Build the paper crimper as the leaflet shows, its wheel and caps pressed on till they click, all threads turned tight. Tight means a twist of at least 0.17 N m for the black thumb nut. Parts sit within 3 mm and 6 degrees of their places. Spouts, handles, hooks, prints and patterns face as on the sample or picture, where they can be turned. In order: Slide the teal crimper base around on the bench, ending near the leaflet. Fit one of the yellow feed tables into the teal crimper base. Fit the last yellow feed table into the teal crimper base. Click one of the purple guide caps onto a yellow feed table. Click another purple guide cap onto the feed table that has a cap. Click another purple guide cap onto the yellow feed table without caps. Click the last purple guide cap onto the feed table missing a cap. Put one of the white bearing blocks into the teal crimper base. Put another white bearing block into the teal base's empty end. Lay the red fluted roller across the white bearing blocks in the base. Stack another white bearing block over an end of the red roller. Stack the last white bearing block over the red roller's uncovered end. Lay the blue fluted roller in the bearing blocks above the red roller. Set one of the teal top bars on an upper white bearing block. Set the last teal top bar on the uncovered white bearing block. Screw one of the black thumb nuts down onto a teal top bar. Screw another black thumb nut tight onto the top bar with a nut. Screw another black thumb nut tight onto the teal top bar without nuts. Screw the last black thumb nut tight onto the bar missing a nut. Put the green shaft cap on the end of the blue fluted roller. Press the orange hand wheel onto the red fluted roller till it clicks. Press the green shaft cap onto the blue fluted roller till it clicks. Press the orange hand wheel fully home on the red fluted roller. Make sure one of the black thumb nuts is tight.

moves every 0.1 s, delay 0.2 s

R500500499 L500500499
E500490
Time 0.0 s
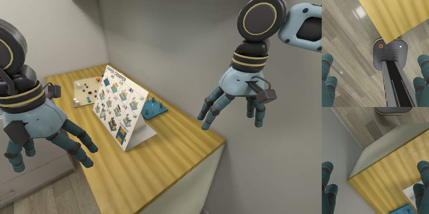C534 R541562327500600500400500492111t519434631i519566631m481566631r481434631e598520278 L445567303500600500600500508111t519566631i519434631m481434631r481566631e385525257 E496535

E500466
E500439
E500423
E500429
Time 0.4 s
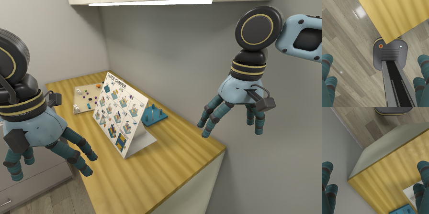C532 R541562327500600500400500492111t519434631i519566631m481566631r481434631e598521278 L445568303500600500600500508111t519566631i519434631m481434631r481566631e385526256 E496533

E500453
hold
hold
hold
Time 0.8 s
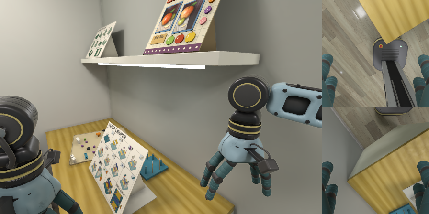C516 R541569325500600500400500492111t519434631i519566631m481566631r481434631e598527277 L445575302500600500600500508111t519566631i519434631m481434631r481566631e385533255 E496516

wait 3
E504503
E521515
E551535
E586558
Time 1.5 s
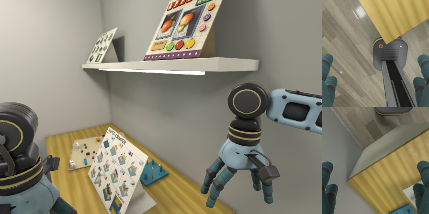C514 R541569325500600500400500492111t519434631i519566631m481566631r481434631e598528277 L445575302500600500600500508111t519566631i519434631m481434631r481566631e385533255 E496514

E617579
E637593
E643598
E635593
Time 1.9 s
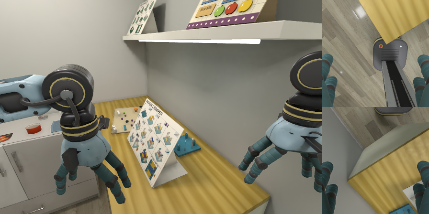C525 R567565310500600500402500521111t519434631i519566631m481566631r481434631e608523246 L468571314500600500598500479111t519566631i519434631m481434631r481566631e398529287 E512526

E614578
E581555
R499499499 L499499499
hold
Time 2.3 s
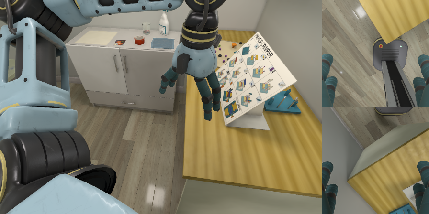C548 R600557263500600500429500571111t519434631i519566631m481566631r481434631e601515187 L520563320500600500571500429111t519566631i519434631m481434631r481566631e446521336 E545548

hold
hold
hold
hold
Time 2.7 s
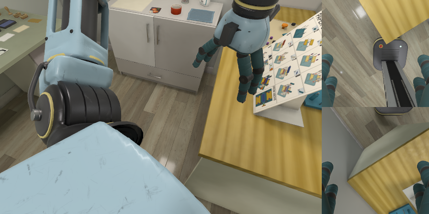C554 R604555248500600500441500581111t519434631i519566631m481566631r481434631e593513173 L533561318500600500559500419111t519566631i519434631m481434631r481566631e463519344 E554554

hold
R499498499 L499498499
R499494499e500495501 L499495499e501495500
R499488499e500488501 L499488499e501488500
R499480499e500480501 L499480499e501480500
R499473499e500475501 L499473499e501474500
R499466499e500471502 L499466499e502471499
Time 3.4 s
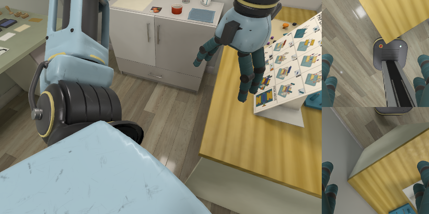C554 R604555248500600500441500581111t519434631i519566631m481566631r481434631e592513173 L533560317500600500559500419111t519566631i519434631m481434631r481566631e463518344 E554554

R499466499e500471502 L499466499e502470499
R499468499e500471502 L499468499e501471500
R499470499e500471501 L499470499e501471500
R499471499e500471501 L499470499e501471500
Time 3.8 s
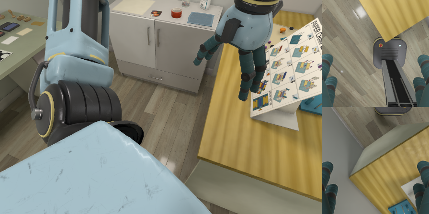C554 R604553248500600500441500581111t519434631i519566631m481566631r481434631e592513173 L533559317500600500559500419111t519566631i519434631m481434631r481566631e463519344 E554554

R499472499e501472501 L499472499e501471500
R499472499e501472501 L499472499e501471500
R499471499e501471501 L499472499e501471500
R499469499e500470501 L499470499e501470500
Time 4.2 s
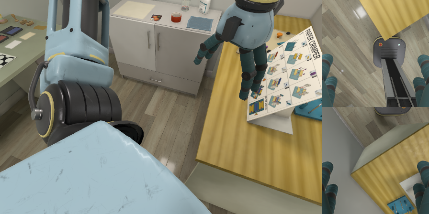C554 R604553248500600500441500581111t519434631i519566631m481566631r481434631e592513173 L533559317500600500559500419111t519566631i519434631m481434631r481566631e463518344 E554554

R499470499e500470501 L499470499e501471500
R499471499e500471501 L499470499e501471500
R499472499e501472501 L499471499e501472500
R499472499e501472501 L499472499e501472500
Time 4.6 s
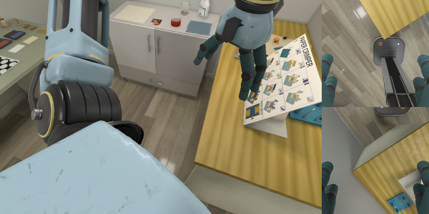C554 R604553248500600500441500581111t519434631i519566631m481566631r481434631e592513173 L533559317500600500559500419111t519566631i519434631m481434631r481566631e463518344 E554554

R499473499e501472501 L499473499e501472500
R499476499e501473500 L499476499e500473501
R499482499e501478500 L499482499e500478501
hold
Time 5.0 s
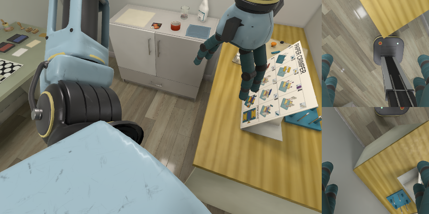C554 R604553248500600500441500581111t519434631i519566631m481566631r481434631e592513173 L533559317500600500559500419111t519566631i519434631m481434631r481566631e463518344 E554554

hold
L499498500
hold
hold
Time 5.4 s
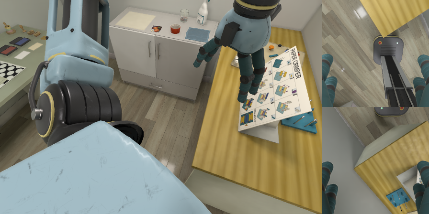C554 R604555248500600500441500581111t519434631i519566631m481566631r481434631e593513173 L533561317500600500559500419111t519566631i519434631m481434631r481566631e463519344 E554554

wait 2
L501500500
L506505502500502500500
L516514507500505499500
L528525512500508499500e523513507
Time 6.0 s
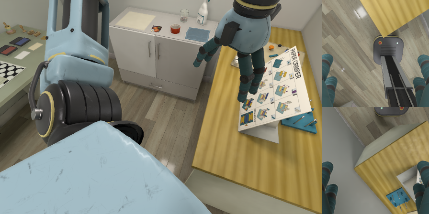C554 R604555248500600500441500581111t519434631i519566631m481566631r481434631e592513173 L533561317500600500559500419111t519566631i519434631m481434631r481566631e463519344 E554554

L539539517500512498500e532521509
L547554521500516498500e539531511
L552570523500519498500e543539510
L553585522501522498500e544550509
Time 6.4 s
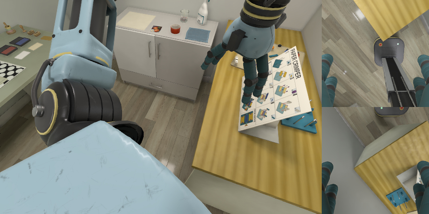C554 R604555248500600500441500581111t519434631i519566631m481566631r481434631e593513173 L541567321500600499553499415111t519566631i519434631m481434631r481566631e469522346 E554554

L549598519501524498500e543560506
L542608513501525498500e539566502
Re500500500 L532613507501525499500e534571497
L521612501502524499500e526570493
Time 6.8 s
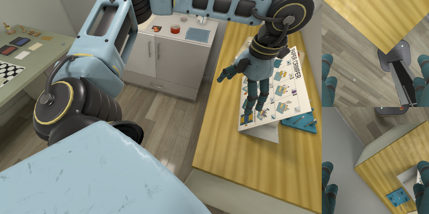C554 R604555248500600500441500581111t519434631i519566631m481566631r481434631e592513173 L557591328501600499533499406111t519566631i519434631m481434631r481566631e482535348 E554554

L511604496502523499500e518567490
L503591493501520500500e512558488
L498573491501516500500e506546489
L496551492500511500500e504533491
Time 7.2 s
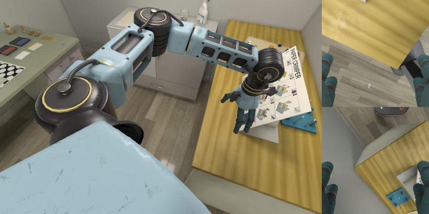C554 R604555248500600500441500581111t519434631i519566631m481566631r481434631e592513173 L565624330500600500508500400111t519566631i519434631m481434631r481566631e491556347 E554554

L496529495
L498513497
hold
hold
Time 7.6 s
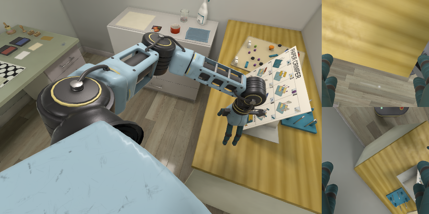C554 R604555248500600500441500581111t519434631i519566631m481566631r481434631e592513173 L565643328499600500494500400111t519566631i519434631m481434631r481566631e493568344 E554554

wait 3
L498499499
hold
hold
L498499499
hold
hold
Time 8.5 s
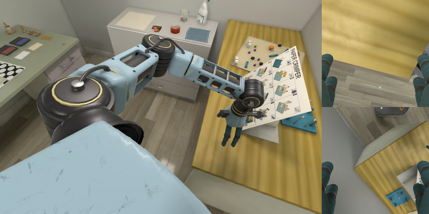C554 R604555248500600500441500581111t519434631i519566631m481566631r481434631e592513173 L565644327500600500493500400111t519566631i519434631m481434631r481566631e493568344 E554554

hold
B499503495
B496509485
B493518471
B490526459
B488533447
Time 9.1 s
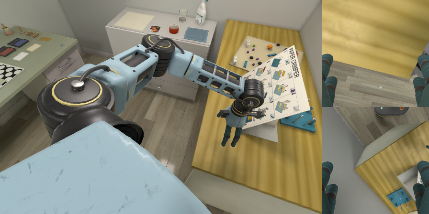C554 R604555248500600500441500581111t519434631i519566631m481566631r481434631e591513173 L564645327500600500493500400111t519566631i519434631m481434631r481566631e492568345 E554554

B487538438
B486543430
B484547425
B483549422
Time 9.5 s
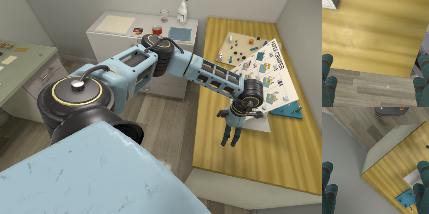C554 R604555248500600500441500581111t519434631i519566631m481566631r481434631e592513173 L565644328500600500493500400111t519566631i519434631m481434631r481566631e493568345 E554554

B484549421
B485548422
B485546426
B485542433
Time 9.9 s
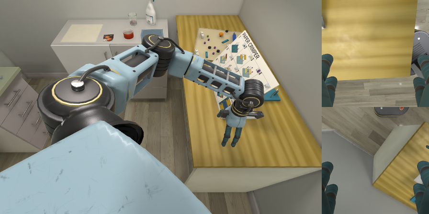C554 R604555248500600500441500581111t519434631i519566631m481566631r481434631e592513173 L565644327500600500493500400111t519566631i519434631m481434631r481566631e493568345 E554554

B487537441
B489530451
B492523462
B494515475
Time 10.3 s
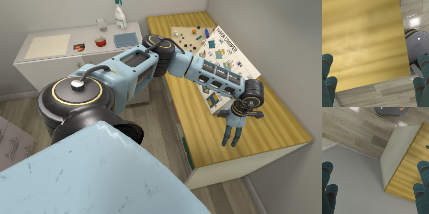C554 R604555248500600500441500581111t519434631i519566631m481566631r481434631e593513173 L565644327500600500493500400111t519566631i519434631m481434631r481566631e494568344 E554554

B497508488
B498505492
B498511485
B496521471
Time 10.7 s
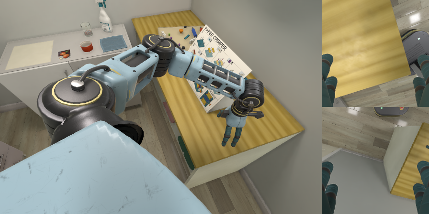C554 R604555248500600500441500581111t519434631i519566631m481566631r481434631e593513173 L565644327500600500493500400111t519566631i519434631m481434631r481566631e494568344 E554554

B495532457
B493540446
B492548436
B492553429
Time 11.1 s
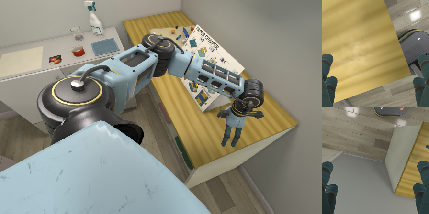C554 R603555248499600500441499581111t519434631i519566631m481566631r481434631e590513174 L564644328499600500493500400111t519566631i519434631m481434631r481566631e491568346 E554554

B492556424
B492558422
B492558422
B493555425
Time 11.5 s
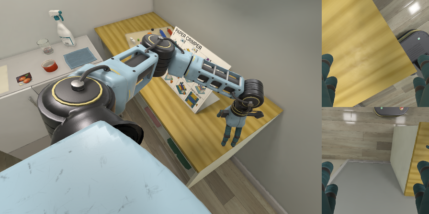C554 R604555248500600500441500581111t519434631i519566631m481566631r481434631e593513173 L565644328500600500493500400111t519566631i519434631m481434631r481566631e494568345 E554554

B493551431
B493545439
B493538448
B495530459
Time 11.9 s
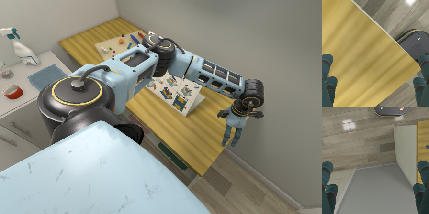C554 R604555248500600500441500581111t519434631i519566631m481566631r481434631e593513173 L565644327500600500493500400111t519566631i519434631m481434631r481566631e494568344 E554554

B496520472
B498510487
B500505494
B501510492
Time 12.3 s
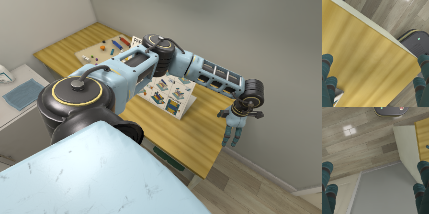C554 R604555248500600500441500581111t519434631i519566631m481566631r481434631e593513172 L565644327500600500493500400111t519566631i519434631m481434631r481566631e494568344 E554554

B502521483
R496499502 B502532475
B503541467
B504549461
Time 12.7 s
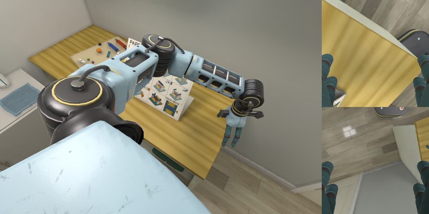C554 R604555248499600500441499581111t519434631i519566631m481566631r481434631e590513175 L564644328499600500493500400111t519566631i519434631m481434631r481566631e491569346 E554554

B506555456
B506560452
B507563449
B507564447
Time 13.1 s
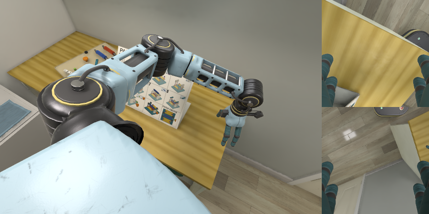C554 R604555248500600500441500581111t519434631i519566631m481566631r481434631e593513174 L565644328500600500493500400111t519566631i519434631m481434631r481566631e493568345 E554554

B507563448
B506562450
B506559453
B506553456
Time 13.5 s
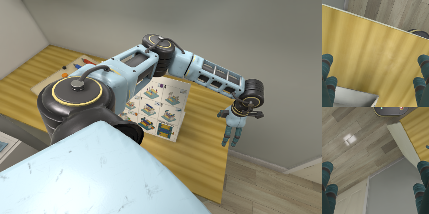C554 R604555248500600500441500581111t519434631i519566631m481566631r481434631e592513173 L565644327500600500493500400111t519566631i519434631m481434631r481566631e493568344 E554554

B505546462
B504538469
B502529476
B501519484
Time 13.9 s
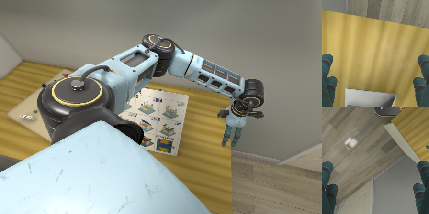C554 R604555248500600500441500581111t519434631i519566631m481566631r481434631e593513172 L565644327500600499493499400111t519566631i519434631m481434631r481566631e494568343 E554554

B500509493
hold
hold
hold
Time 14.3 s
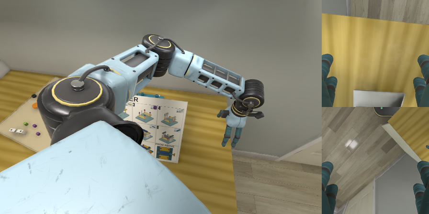C554 R604555247500600500441500581111t519434631i519566631m481566631r481434631e592513172 L565645327500600499493499400111t519566631i519434631m481434631r481566631e494568343 E554554

hold
hold
hold
hold
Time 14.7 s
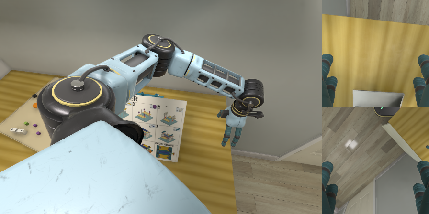C554 R604555248500600500441500581111t519434631i519566631m481566631r481434631e592513174 L565644328500600500493500400111t519566631i519434631m481434631r481566631e493568345 E554554

hold
hold
L493499514t500490500i500510500m500510500r500490500
L486499531500501500500t500488500i500512500m500512500r500488500
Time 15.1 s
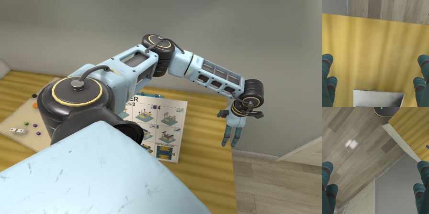C554 R604555248500600500441500581111t519434631i519566631m481566631r481434631e592513173 L565644327500600500493500400111t519566631i519434631m481434631r481566631e493568344 E554554

L479498550t500489500i500511500m500511500r500489500
L474498561500502500500t500489500i500511500m500511500r500489500
L471498567t500489500i500511500m500511500r500489500
L468498568500502500500t500489500i500511500m500511500r500489500
